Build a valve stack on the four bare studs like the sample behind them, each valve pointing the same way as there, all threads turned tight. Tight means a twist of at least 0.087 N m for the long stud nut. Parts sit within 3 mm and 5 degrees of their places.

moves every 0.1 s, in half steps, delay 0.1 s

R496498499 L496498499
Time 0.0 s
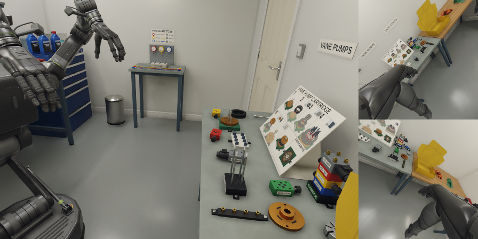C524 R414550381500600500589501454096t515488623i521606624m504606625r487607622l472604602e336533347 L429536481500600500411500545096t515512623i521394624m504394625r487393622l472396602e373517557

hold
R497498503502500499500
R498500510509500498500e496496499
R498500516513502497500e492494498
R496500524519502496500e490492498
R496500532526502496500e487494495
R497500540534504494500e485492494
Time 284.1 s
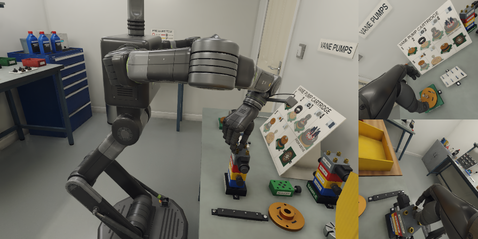C524 R553588392500600500418500443003t515534624i516560625m507543574r490540566l478539559e522518357 L570570506500600500401500511073t515497625i523410626m506409626r490460566l478461559e526530585

R498498500500502500500t500503500i500496500
R498498500t500503500i501496500
Rt500500501i500499500
R498498500500508498500t501504499i501496499
R498498500500520498500t501508497i501491497m500500497r500500497l501500498
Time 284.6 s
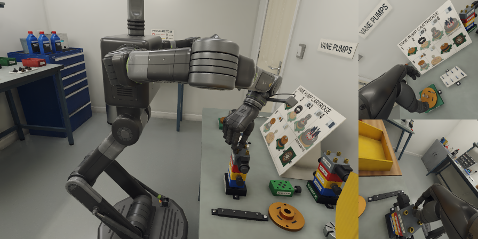C524 R554588392500600500417500445000t515535625i516558626m507543574r490540566l478539559e522519357 L570570506500600500401500511073t515497625i523410626m506409626r490460566l478461559e526530585

R498500500500544500500t501511496i502489496
R498500500500566500500i502489496m500500497r500500497l501501497e492508490
R498498500500594500500t501511497i502488496m500500497r500500497
R498498500500614498500m500500497r500500497l500500498e469508468
R498498500502626499500m500500497r500500497l500500498
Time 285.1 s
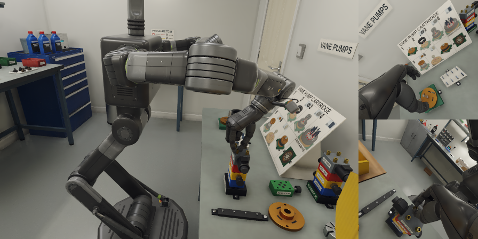C524 R554588392500600500400500502000t514536624i516556625m507544569r490540561l479540555e519521354 L571570506500600500401500511073t515497625i523410626m506409626r490460566l478461559e526529585

R498498500502630499500t503511496m500500497r500500497l500500498e442508449
R499500498502628500500
R499500498500630500500i502489496m500500497r500501497l500501498
R499500498500628500500e405506442
R496498499500628500500
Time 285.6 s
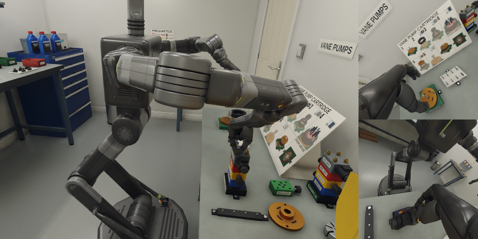C524 R554588392500600500445500583000t515537624i516556626m507544565r490541558l478541553e506523343 L570570506500600500401500511073t515497625i523410626m506409626r490460566l478461559e526529585

R496500499500628498500m500501498r500501499l500501499
R496500499500628498500
R496498499500616498500e404508471
R496498499500602498500r499502499
R496500501500592500500
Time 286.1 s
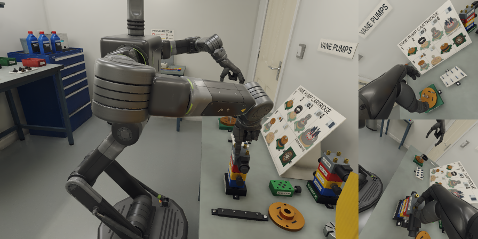C524 R554588391500600500549500587000t515537624i517557626m507545563r490542556l478542551e479525332 L570569505500600500401500511073t515497625i523410626m506409626r490460566l478461559e526529585

R496500501498586500500
R496500501498584500500e473518494
R498498501498584500500
R498500501498586500500
R498498501498590500500
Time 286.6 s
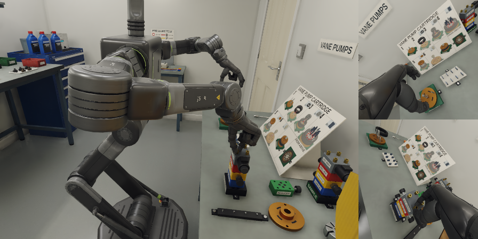C524 R554588391499600501594501534000t514537624i517557626m507545563r490543556l478542551e473528331 L570570505500600500401500511073t515497625i523410626m506409626r490460566l478461559e526530585

R498498501496592499500
R498498501496600499500
R497498503496606499500t504510497
R497498503498616500500
R497498503498624500500
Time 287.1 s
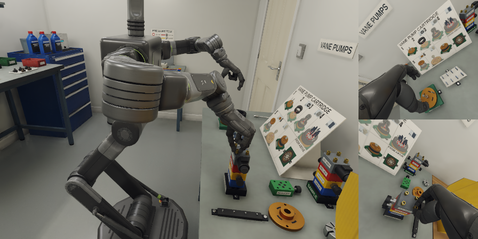C524 R553588391499600501592501461000t515537624i517557626m507545563r490543556l478542551e485525334 L570569505500600500401500511073t515497625i523410626m506409626r490460566l478461559e526530585

R500498502498628500500
R499498504496628501500e618484575
R499498504496614501500e594464574
R499498504496594501500e567446563
R500498502498560501500e539458544
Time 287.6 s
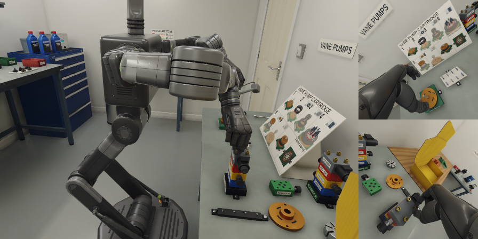C524 R553589391501600501510501401000t516537624i517557626m507545563r490543556l478542551e515518351 L570570505500600500401500511073t515497625i523410626m506409626r490460566l478461559e526529585

R500496502498528501500
hold
hold
hold
R500496500500500500500t502506498i501493498
Rt500501500i500499500
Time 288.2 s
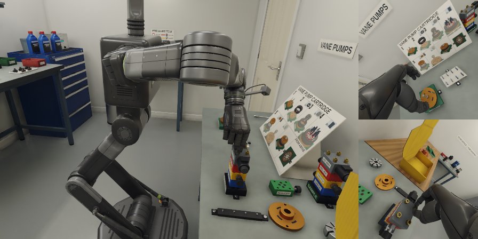C524 R553588391500600500497500400000t516537624i517557626m507545563r490543556l478542551e517515354 L570569505500600500401500511073t515497625i523410626m506409626r490460566l478461559e526529585

R500494500500490500500t500499500i500501500
R500496500500478500500t500499500i500501500
R498496500500454500500t501498500i500502500
R498498500500432500500t501497500
R496498499500404500500t500497500i499503499e439496453
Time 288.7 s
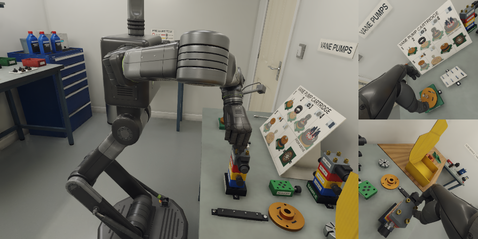C524 R554588391500600500524500403004t516534624i517560626m507545563r490543556l478542551e514515350 L571570506500600500401500511073t515497625i523410626m506409626r490460566l478461559e526529585

R496500499500384500500
R496498499500374498500m500500502r500499502l500499501e387514430
R499498498500372498500m500499505r500498504l500498504
R499498498500378500500t500499500m500499504r501497505l501498505
R499498498500388500500m500499507r500499506l500500503
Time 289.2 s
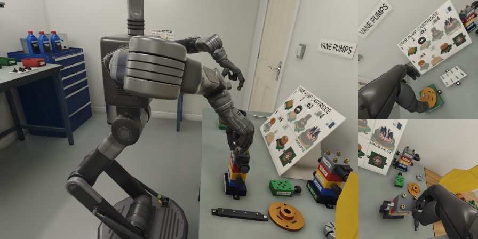C524 R553588391499600500594501467006t516532624i516563625m507544567r490541560l478540555e488519335 L570569505500600500401500511073t515497625i523410626m506409626r490460566l478461559e526529585

R500498500500400498500m499500504l500500503
R502498500502410499500m499501504r500500504l500500502
R502500500502416500500m500500502r500500502
R502500500502418500500t499500500m500500502r500500502l501500501
R500500500500420498500m500500502l501500501
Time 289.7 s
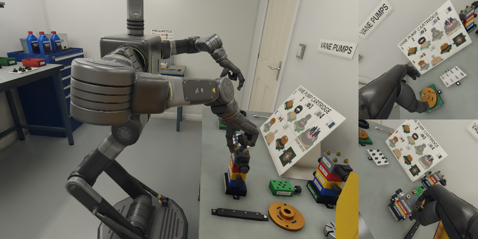C524 R553588391499600500591501541007t515531624i516563625m506543572r490540565l478540558e473526331 L570569505500600500401500511073t515497625i523410626m506409626r490460566l478461559e526529585

R500498500500418498500m500500502e506512499
R500498500500418500500l500499501
R501498502500412500500e540514505 Le500502498
R501496502500406500500e553516511 Le500500498
R499500504500398500500
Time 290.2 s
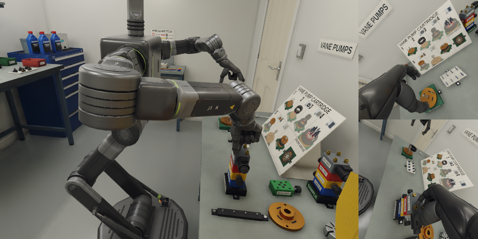C524 R554588391500600500544500590007t515531624i516563625m506543574r490540566l478539559e479528332 L570569505500600500401500511073t515497625i523410626m506409626r490460566l478461559e526530585

R499500504500386500500
R499498504500376500500
R499498504500370500500e610494547
R500498502500368500500
R500498502500368500500e599488558
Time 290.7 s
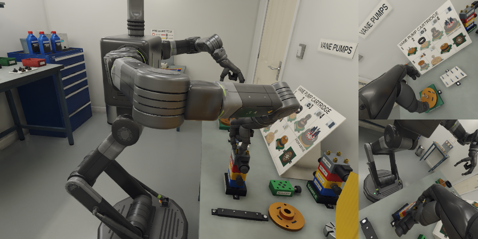C524 R554588391501600500448500586007t515531624i516563625m506543574r490540566l478539559e502528340 L570569505501600500401501511073t515497625i523410626m506409626r490460566l478461559e526529585

R498500501498368500500e589484560
R498498500498370500500
R496496499496370499500e563482554
R496498499496370499500e550468549
R498498500496378499500e537454544
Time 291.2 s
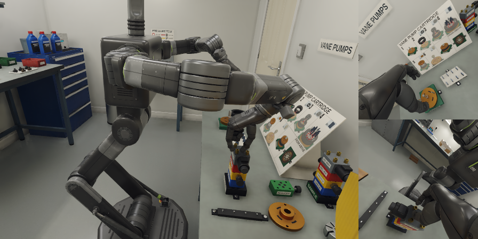C524 R554588392500600501400500495007t515531624i516563625m506543574r490540566l478539559e519525353 L571570505500600500401500511073t515497625i523410626m506409626r490460566l478461559e526530585

R499498498498396500500e523454532
R499498498500424502500
R499498498500460500500
hold
hold
